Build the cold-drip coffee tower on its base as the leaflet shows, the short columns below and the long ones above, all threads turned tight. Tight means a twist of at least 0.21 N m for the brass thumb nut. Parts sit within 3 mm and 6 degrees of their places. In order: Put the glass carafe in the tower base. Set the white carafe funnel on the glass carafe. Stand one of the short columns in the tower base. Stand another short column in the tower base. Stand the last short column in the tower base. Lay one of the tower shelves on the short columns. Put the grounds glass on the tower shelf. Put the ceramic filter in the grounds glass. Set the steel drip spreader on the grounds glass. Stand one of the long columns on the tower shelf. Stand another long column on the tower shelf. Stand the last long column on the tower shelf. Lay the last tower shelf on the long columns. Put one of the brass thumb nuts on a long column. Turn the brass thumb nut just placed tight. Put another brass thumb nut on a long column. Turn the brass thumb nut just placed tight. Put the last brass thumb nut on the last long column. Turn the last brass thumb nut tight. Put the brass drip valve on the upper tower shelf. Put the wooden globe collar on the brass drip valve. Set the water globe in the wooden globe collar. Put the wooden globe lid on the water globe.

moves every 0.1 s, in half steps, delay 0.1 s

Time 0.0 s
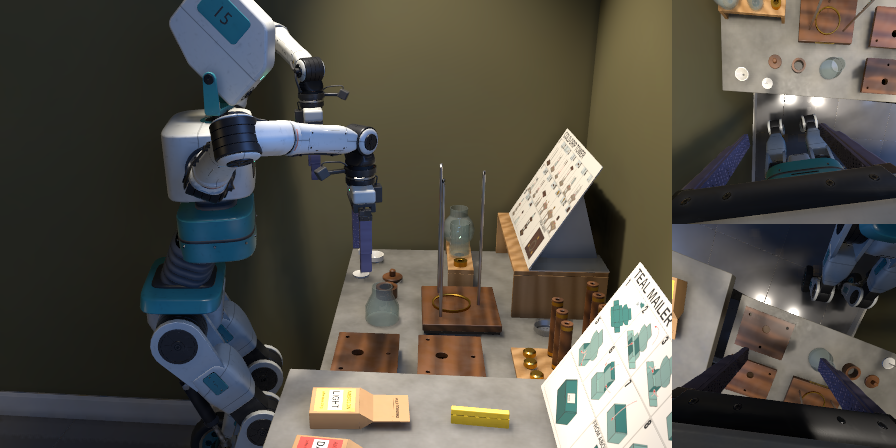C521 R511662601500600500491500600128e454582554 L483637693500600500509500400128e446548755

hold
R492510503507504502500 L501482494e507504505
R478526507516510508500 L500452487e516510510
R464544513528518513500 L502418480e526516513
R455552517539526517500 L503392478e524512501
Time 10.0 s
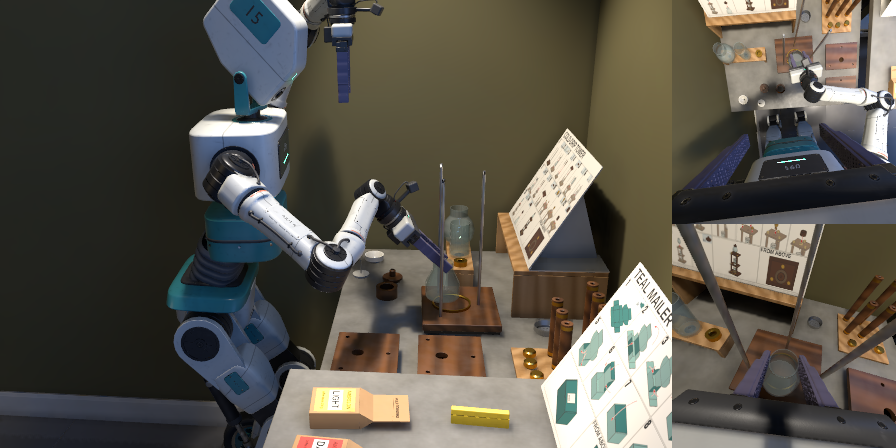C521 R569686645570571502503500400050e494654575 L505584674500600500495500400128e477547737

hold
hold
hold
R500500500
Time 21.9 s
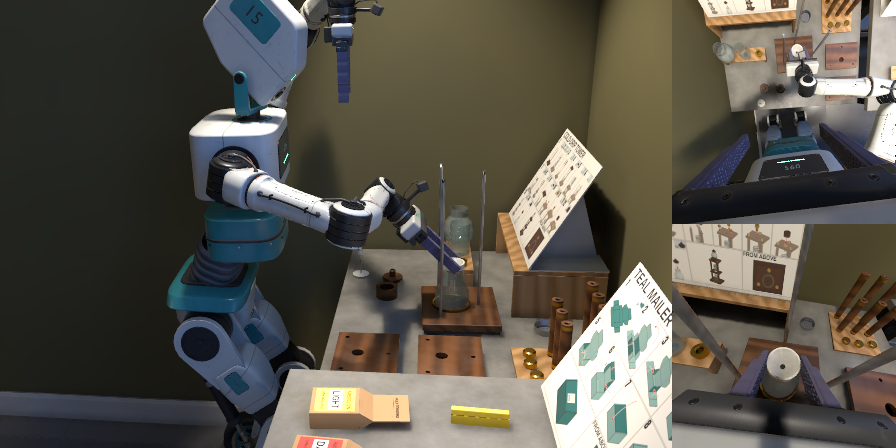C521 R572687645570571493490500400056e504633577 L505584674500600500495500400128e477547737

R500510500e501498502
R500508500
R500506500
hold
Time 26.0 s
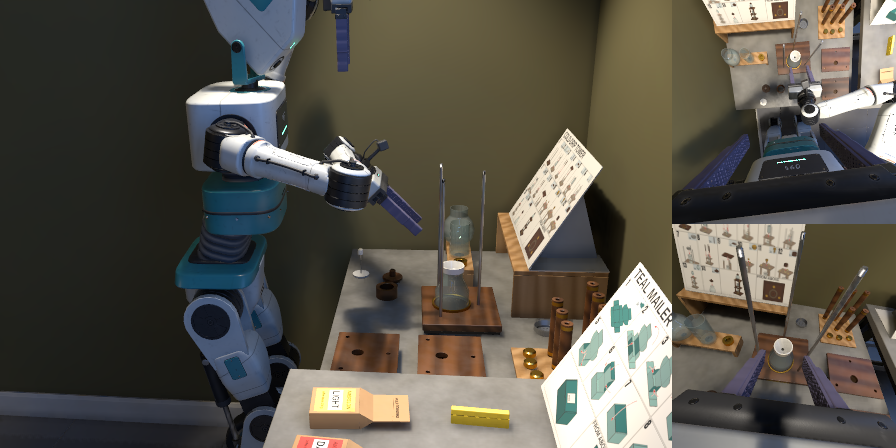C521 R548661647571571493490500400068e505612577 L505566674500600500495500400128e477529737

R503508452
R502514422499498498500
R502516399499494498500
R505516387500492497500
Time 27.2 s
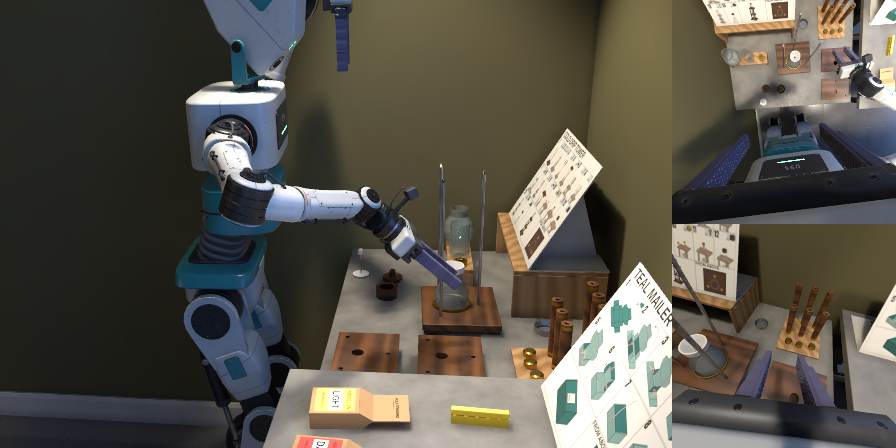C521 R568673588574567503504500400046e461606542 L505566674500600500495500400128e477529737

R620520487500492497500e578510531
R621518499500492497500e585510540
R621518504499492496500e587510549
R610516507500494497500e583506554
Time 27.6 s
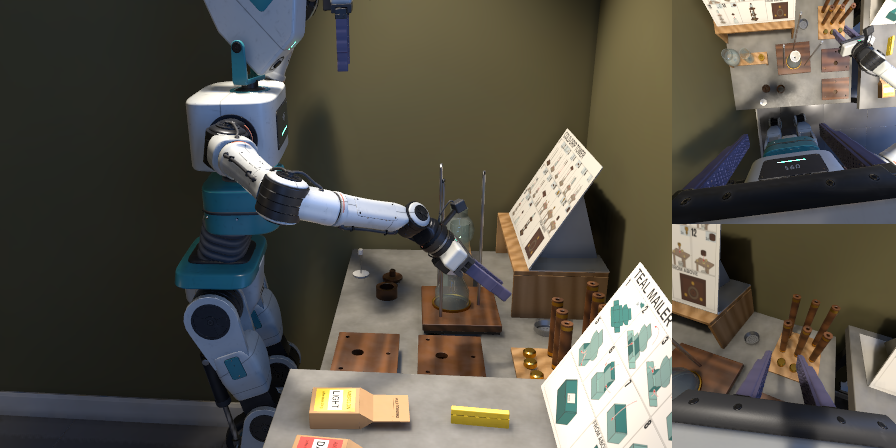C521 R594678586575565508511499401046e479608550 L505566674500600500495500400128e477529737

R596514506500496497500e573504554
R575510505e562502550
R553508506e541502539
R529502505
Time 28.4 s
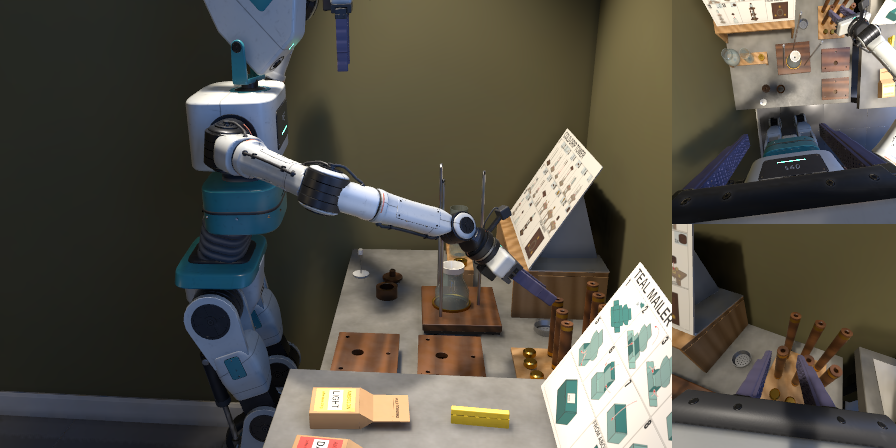C521 R611680587576564510513500401046e493609561 L505566674500600500495500400128e477529737

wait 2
R512516503
R525530506
R529538508
R529536505
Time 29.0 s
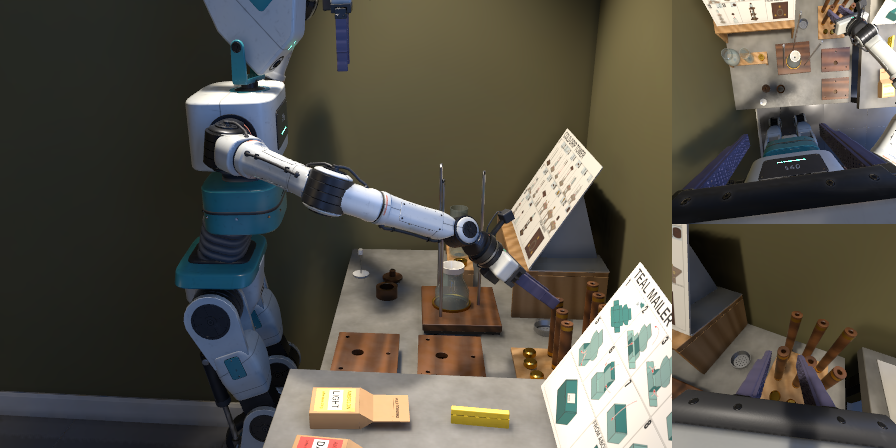C521 R615684587576564510513500401046e497612566 L505566674500600500495500400128e477529737

R528534506
R525530506500498500500
R514518502
R504506499
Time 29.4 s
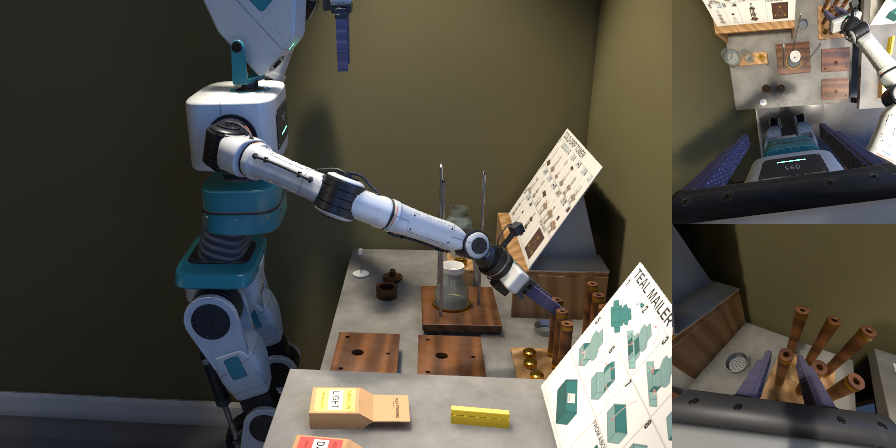C521 R620692589576565511514500401046e501617573 L505566674500600500495500400128e477529737

hold
R500500500500500500467
R500500500
hold
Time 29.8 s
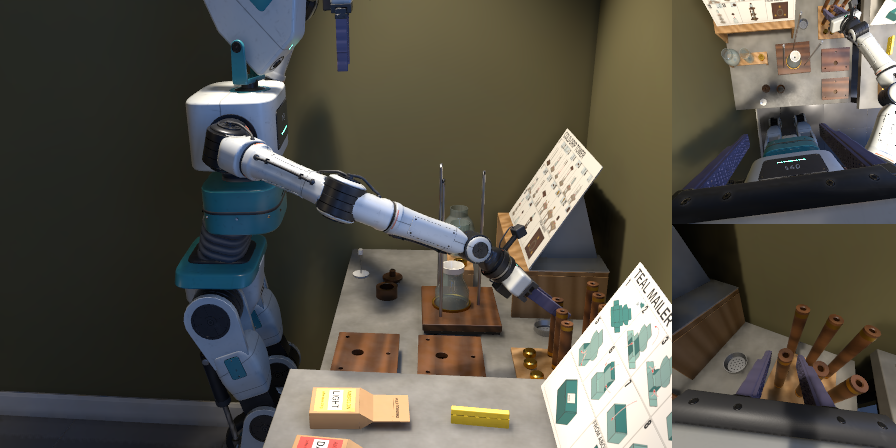C521 R620692589576564511514500401046e501617573 L505566674500600500495500400128e477529737

hold
hold
hold
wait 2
R500470500
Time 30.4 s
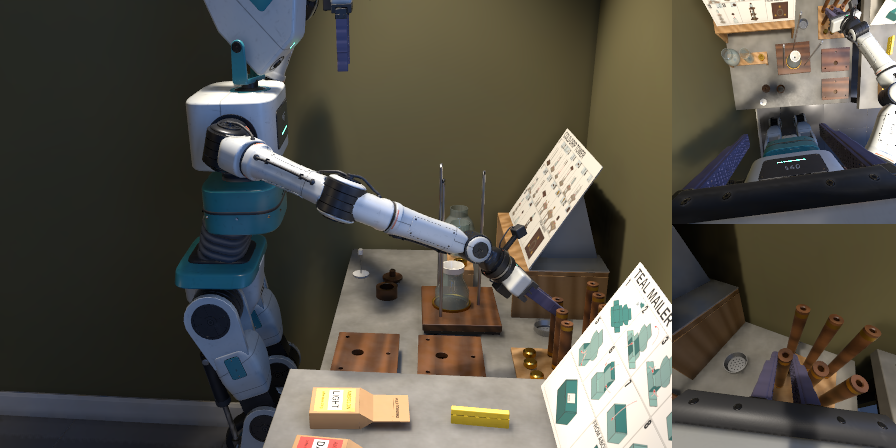C521 R620692589576564511514500401022e501617573 L505566674500600500495500400128e477529737

R501440502
R498420507
R491412515500498500500
R482402532500488500500
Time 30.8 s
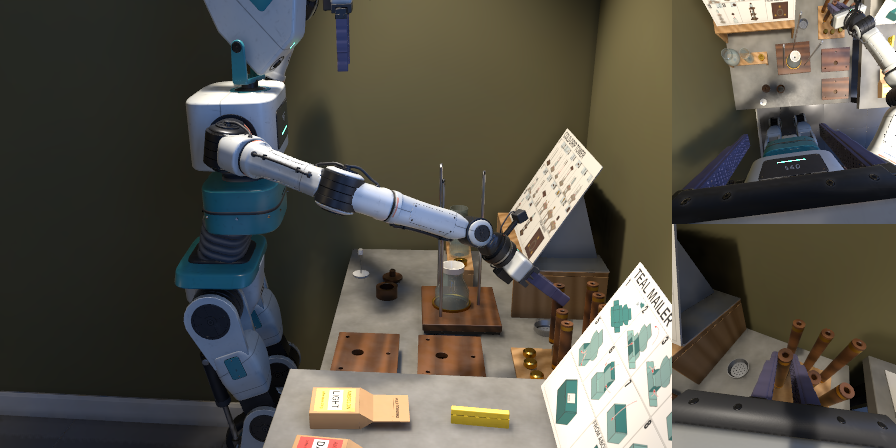C521 R620678590576564510514500401022e499607568 L505566674500600500495500400128e477529737

R473394549501474502500
R469390558501464502500
R468388563500458500500
R467390564500454500500
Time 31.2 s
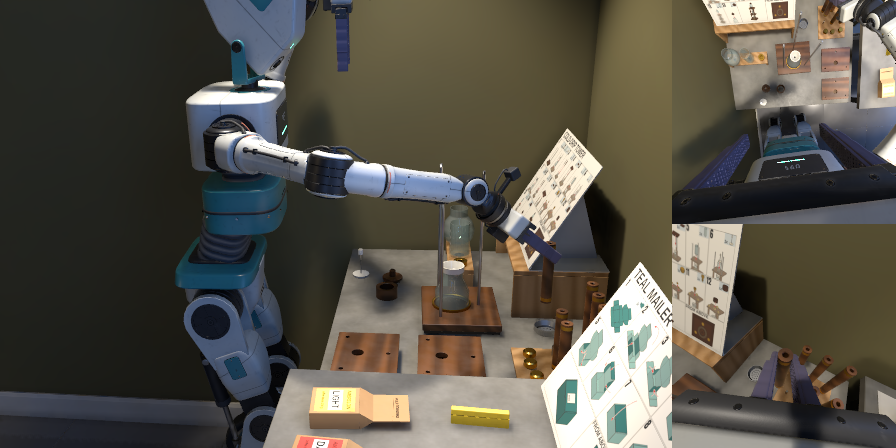C521 R614656600572565525533500406022e494599561 L505566674500600500495500400128e477529737

R465390566503454500500
R464392564503454500500e505472506
R464392567500454500500
R459394571500454500500
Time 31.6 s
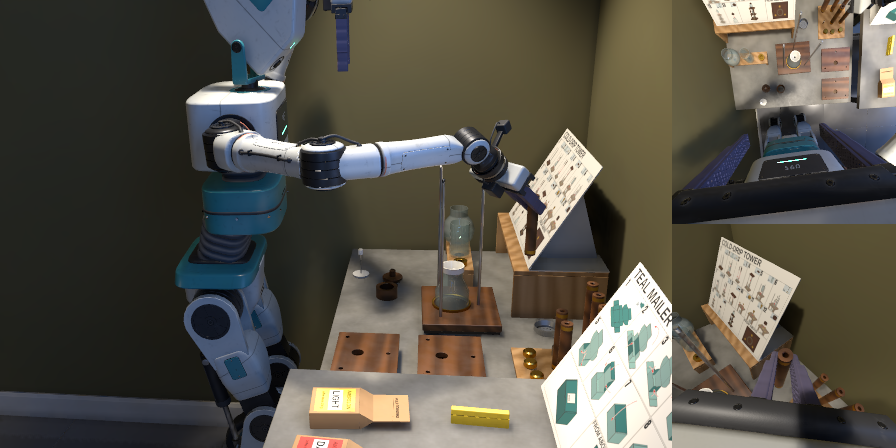C521 R607632613560565547562500422022e495593562 L505566674500600500495500400128e477529737

R456398573500454500500
R454402574500456500500
R454406577501458502500
R454414574501462502500
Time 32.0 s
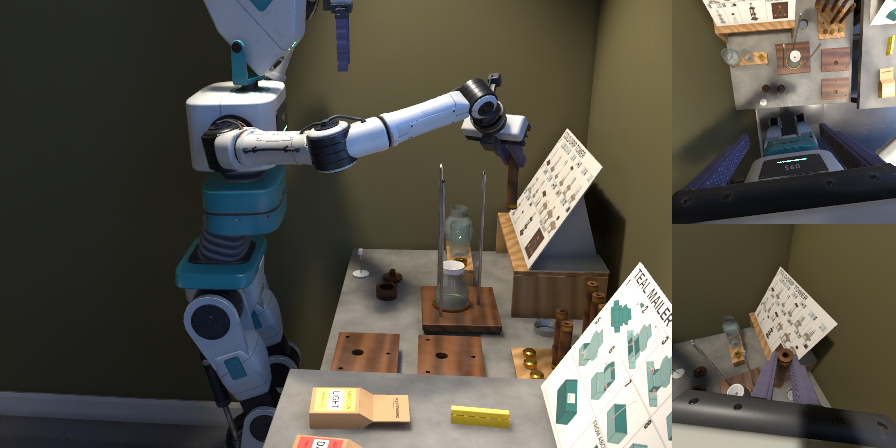C521 R597610629541565564585500447022e500586570 L505566674500600500495500400128e477529737

R458422569502468499500
R465440556502480499500
R475460543500492500500
R485490527
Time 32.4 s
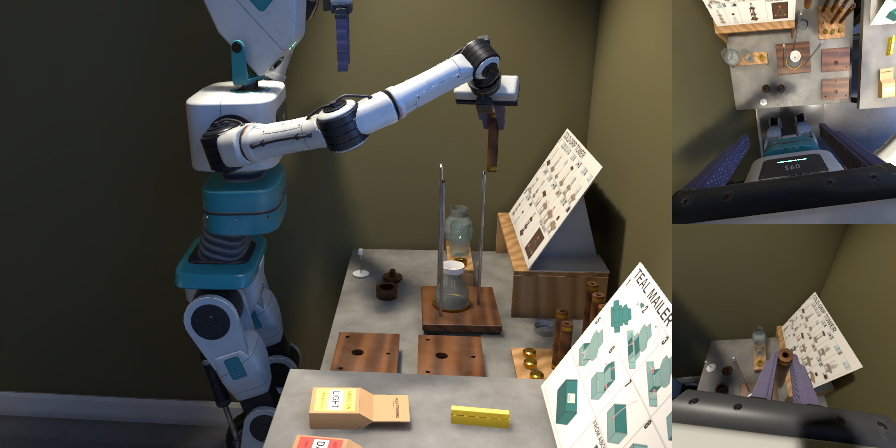C521 R589595643527564571593500464022e503580577 L505566674500600500495500400128e477529737

R493512513
hold
R500506500
R500500500
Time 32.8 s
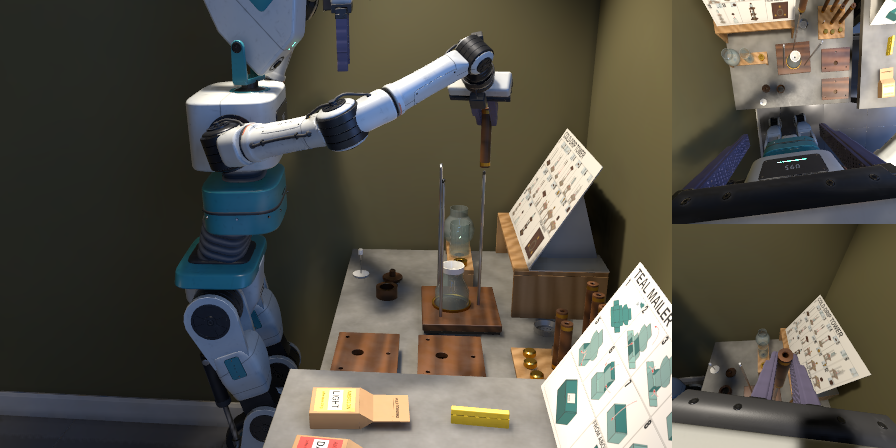C521 R587596645527564571593500464022e503581576 L505566674500600500495500400128e477529737

hold
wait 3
R500500500
R500504500502500499500
R500508500
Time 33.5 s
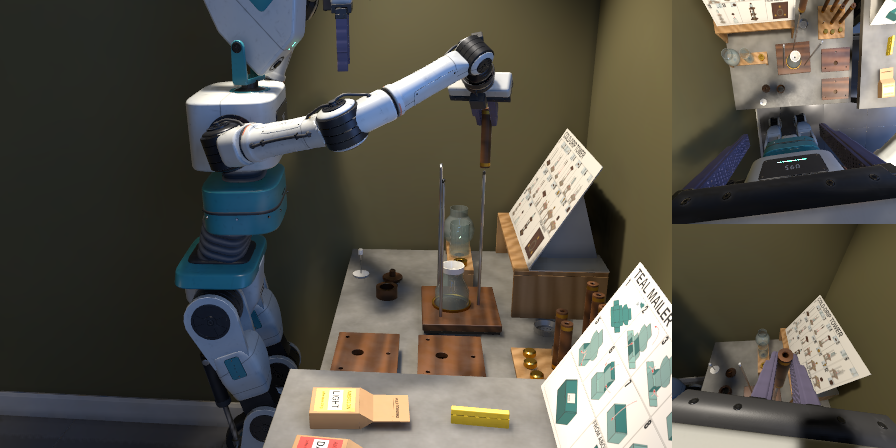C521 R587596645527564571593500464022e503581575 L505566674500600500495500400128e477529737

R498510501
R498510501
R500510500
R502510499
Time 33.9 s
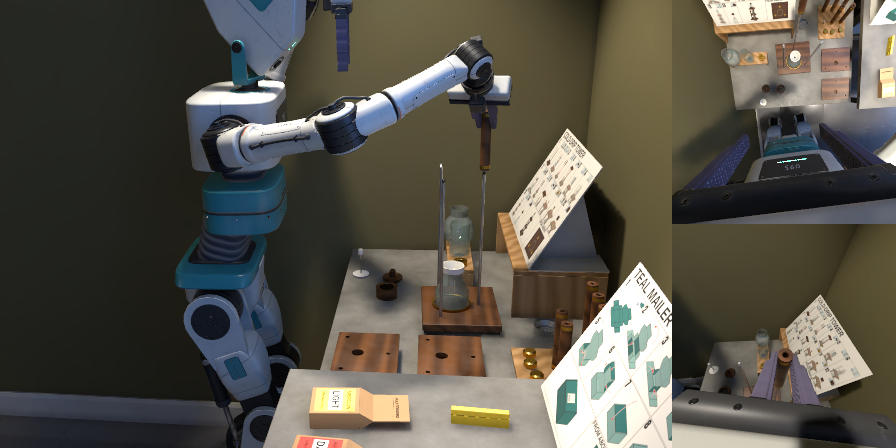C521 R587598646528564572593500464022e502582574 L505566674500600500495500400128e477529737

R500510500
R500510500
R500510500
hold
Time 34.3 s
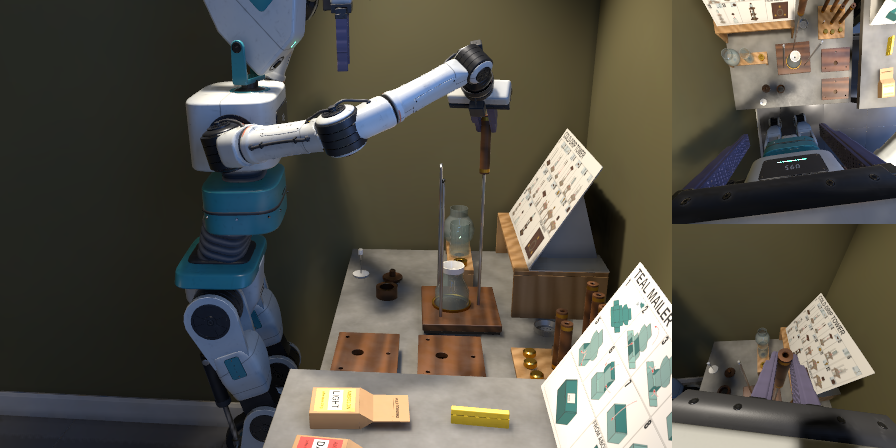C521 R587600646528564572593500464022e502584574 L505566674500600500495500400128e477529737

R500504500
R500502500
hold
hold
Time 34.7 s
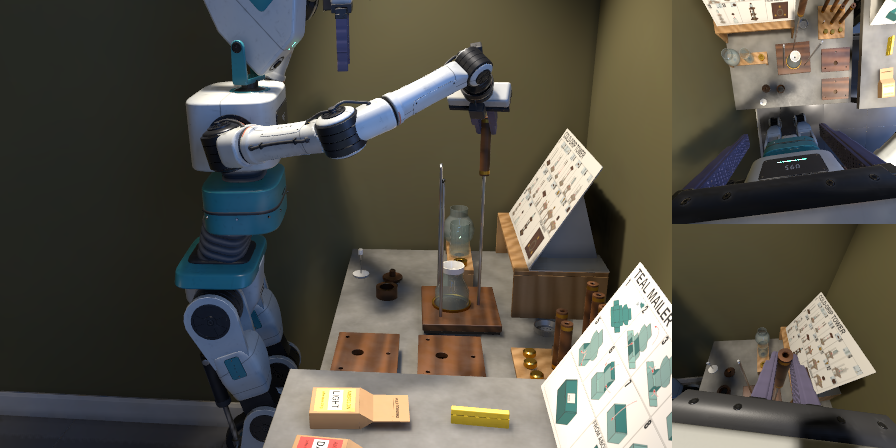C521 R587601646528564572593500464022e502584573 L505566674500600500495500400128e477529737

R500520500
R500542500
R502568499e494528482
R502584499
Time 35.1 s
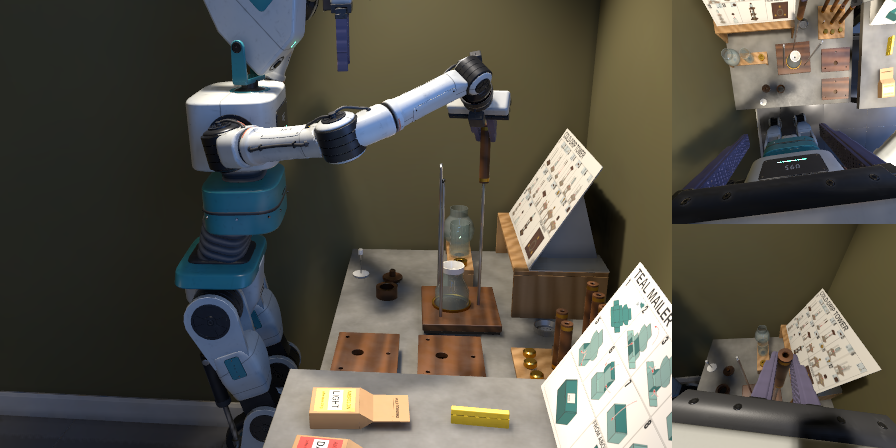C521 R587609646528564572593500464022e501588571 L505566674500600500495500400128e477529737

R502594499
R502596499
R500596500
R500596500
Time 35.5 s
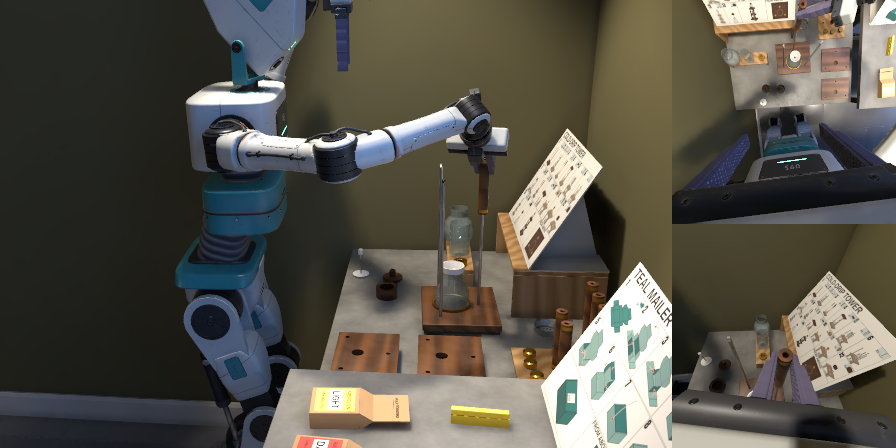C521 R587630646528564572593500464022e500597568 L505566674500600500495500400128e477529737

R502596499
R502596499
R500596500
R500596500e498536504
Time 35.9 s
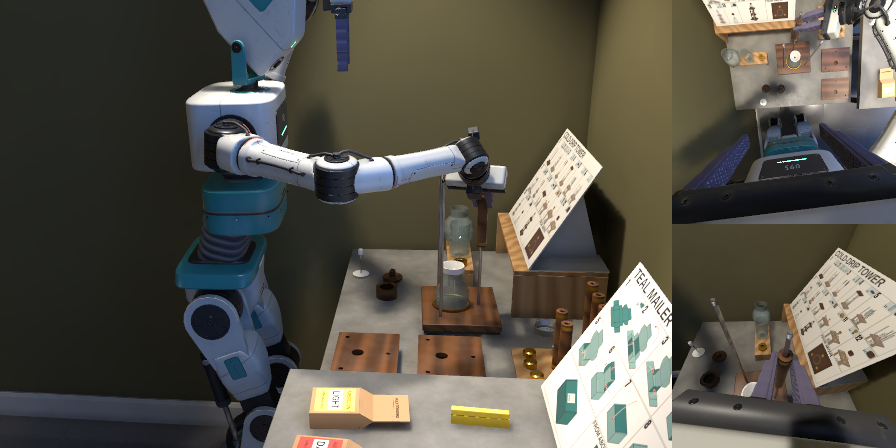C521 R587651646527564572593500464022e499608568 L505566674500600500495500400128e477529737

R500596500
R502596499
R500594497
R500588500
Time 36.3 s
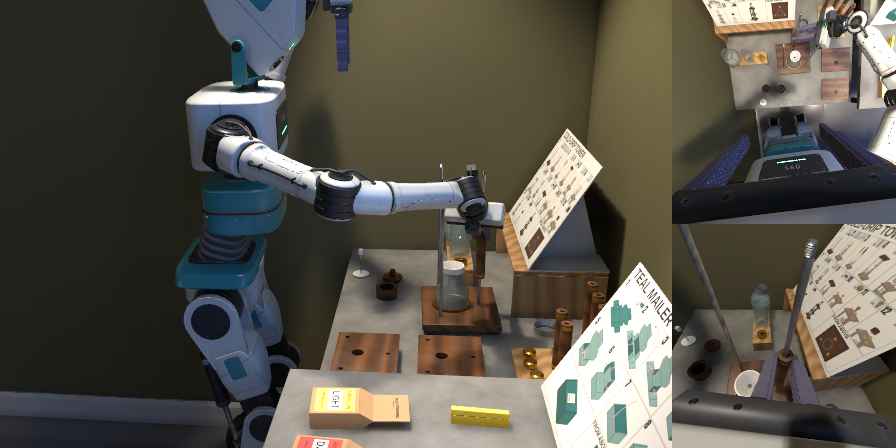C521 R587672645527564572594500465022e499617570 L505566674500600500495500400128e477529737

R500572500
R500556500
R500538500
R500524500
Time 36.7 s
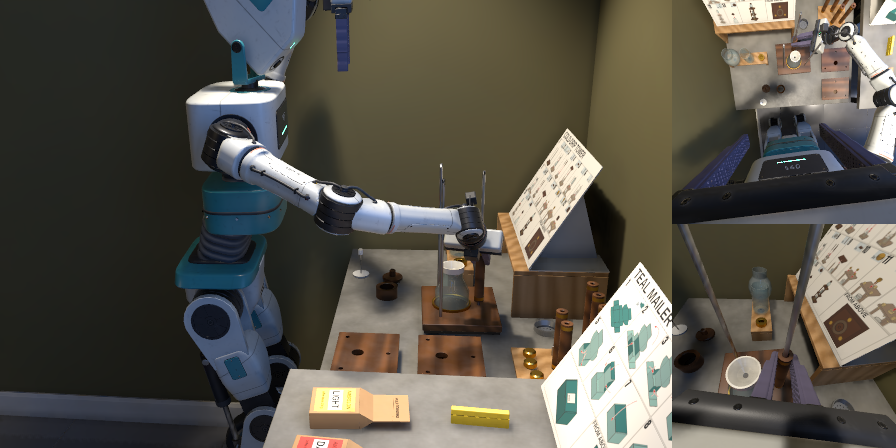C521 R587685646527564572594500465022e499624574 L505566674500600500495500400128e477529737

R500512500
hold
hold
R500500500500500500515
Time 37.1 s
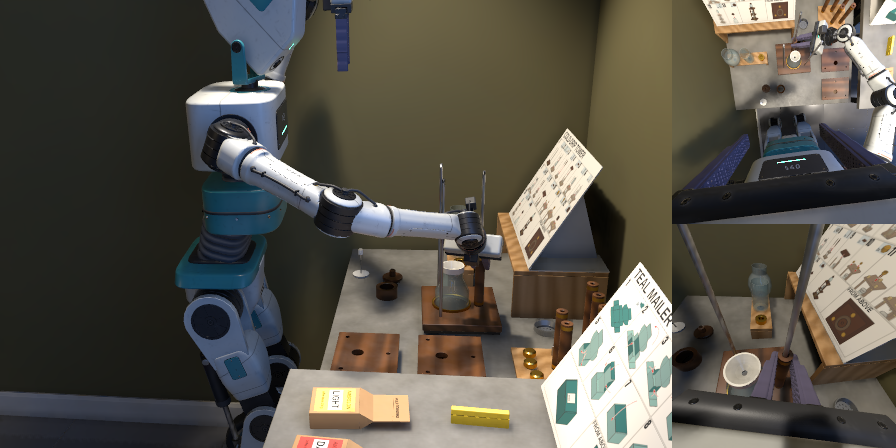C521 R587687646528564572593500464022e499624574 L505566674500600500495500400128e477529737

hold
hold
hold
hold
R500500500
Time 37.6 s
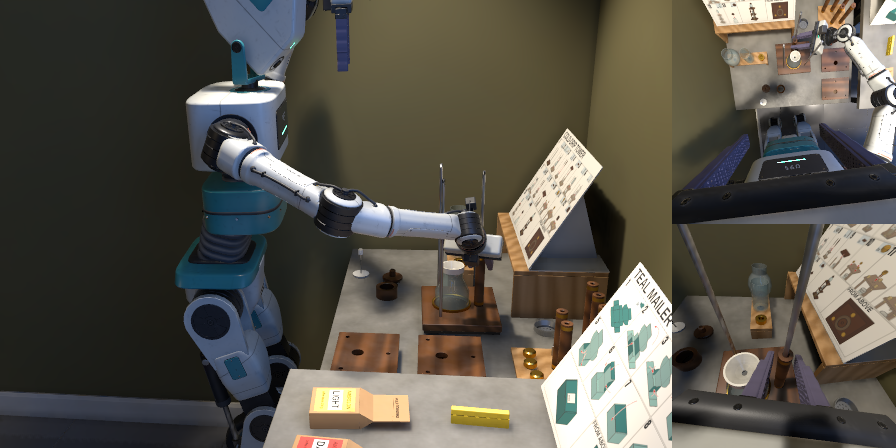C521 R587687646527564572593500464037e499624574 L505566674500600500495500400128e477529737

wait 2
R491492476
R483484450
R483478430
R491478423500504500500
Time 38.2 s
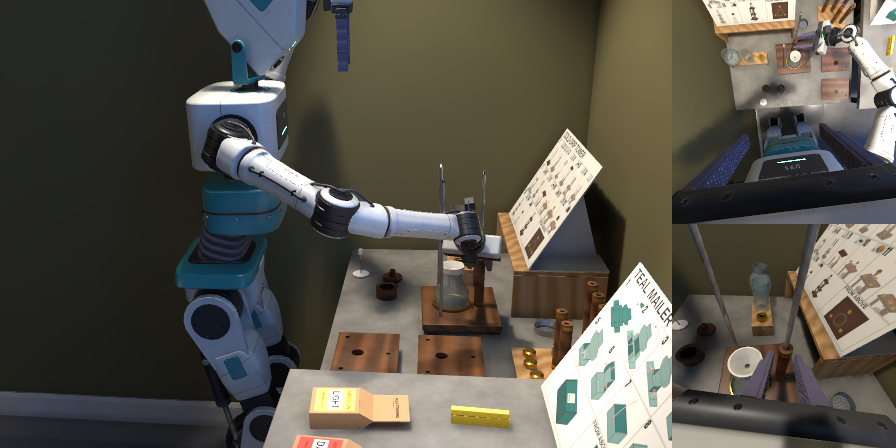C521 R585684638528564572593500464037e495623568 L505566674500600500495500400128e477529737

R513482413500522500500
R537488405501540502500
R547494402501552502500
R550496402500558500500
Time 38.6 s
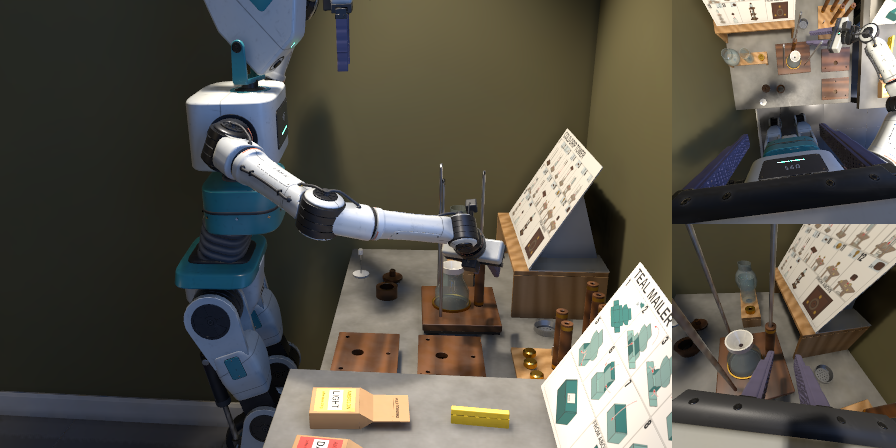C521 R589681619542564565584500446037e488620560 L505566674500600500495500400128e477529737

R550498402500560500500e481466472
R549500400498560501509e491460482
R546500403498558501500
R541500409500556500500
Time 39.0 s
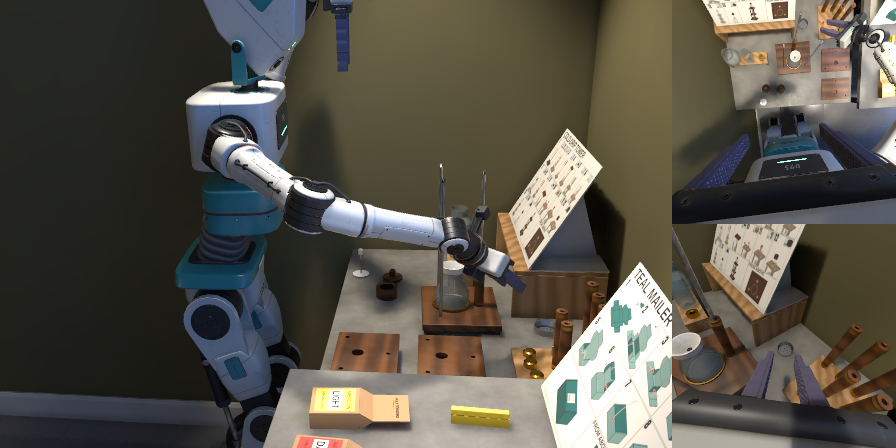C521 R600681597565565540552500415037e486613555 L505566674500600500495500400128e477529737

R538500412500552500500
R537500418500546500500
R530500431500534500500
R522500450500518500500
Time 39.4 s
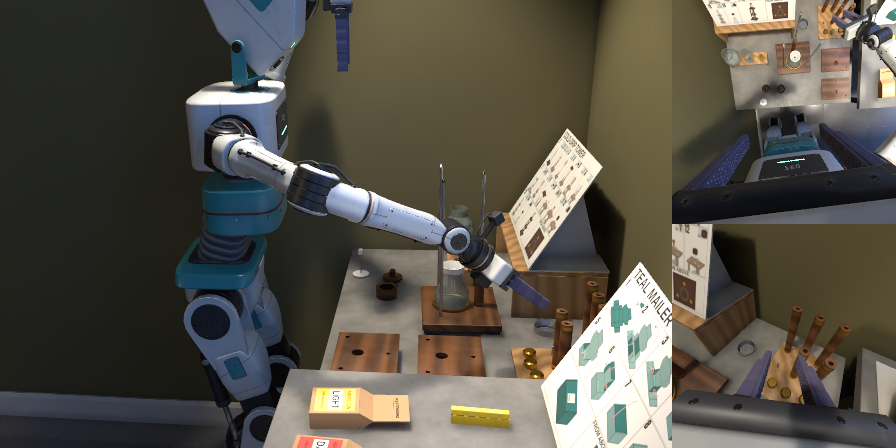C521 R607681579575564515519500402046e490605557 L505566674500600500495500400128e477529737

R512500467
hold
hold
hold
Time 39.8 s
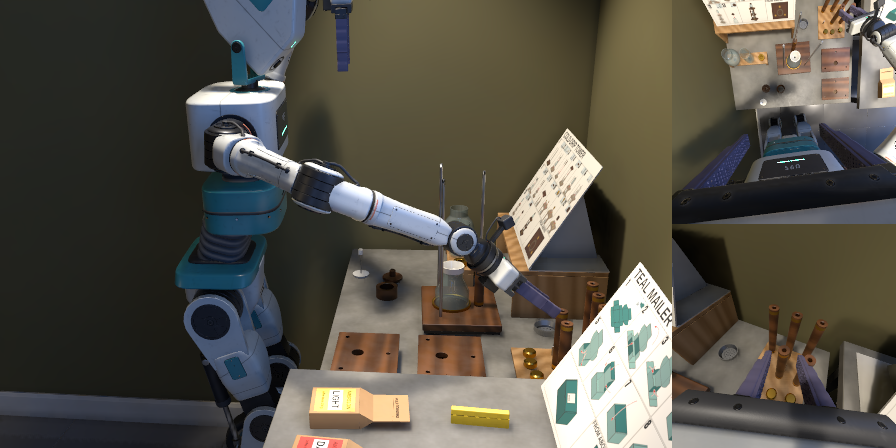C521 R610681573576564511514500401046e490606558 L505566674500600500495500400128e477529737

hold
hold
hold
R514514502
R525528503
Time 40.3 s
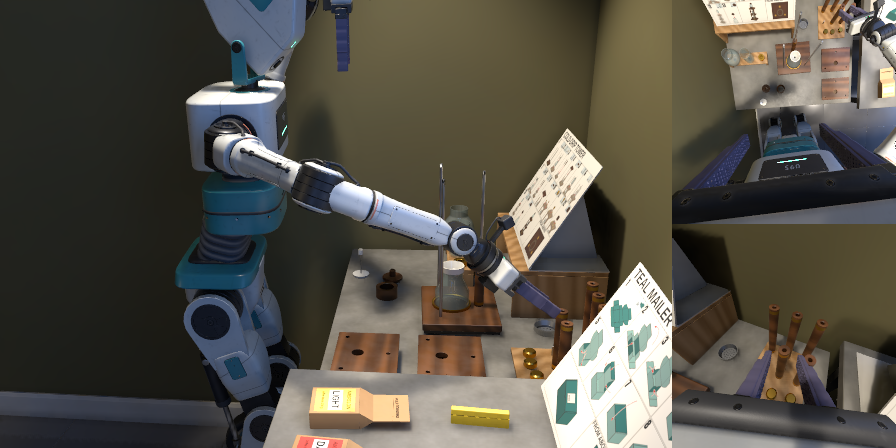C521 R611682574576564511514500401046e491608559 L505566674500600500495500400128e477529737

R531536504500502500500
R531536504
R529532505
R524528501
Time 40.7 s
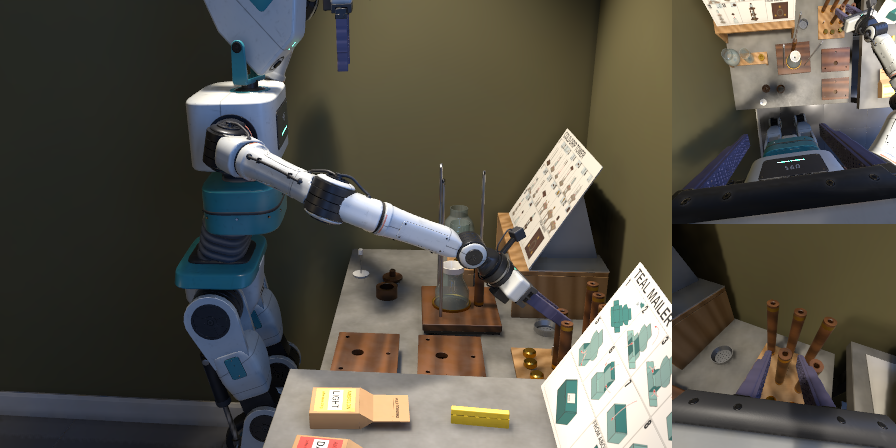C521 R617689575576565511514500401046e497617567 L505566674500600500495500400128e477529737

R513518500
hold
R502498499
R502500499499500498467
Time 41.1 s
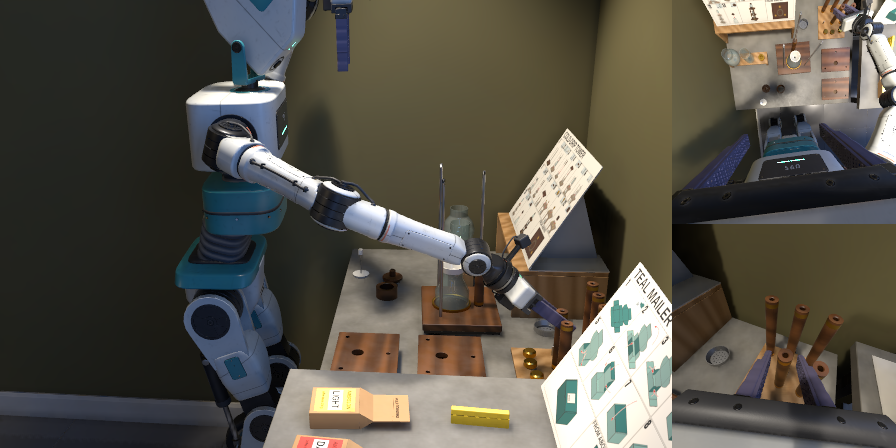C521 R619692575576564510513500401046e498620570 L505566674500600500495500400128e477529737

hold
R500500500
hold
hold
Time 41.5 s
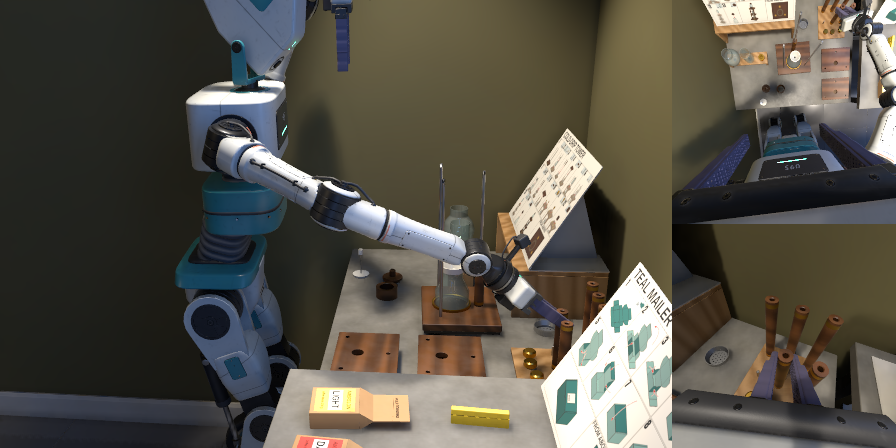C521 R619692575576564510513500401022e498620570 L505566674500600500495500400128e477529737

R500500500
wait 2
R500472500
R498442501
R493422508
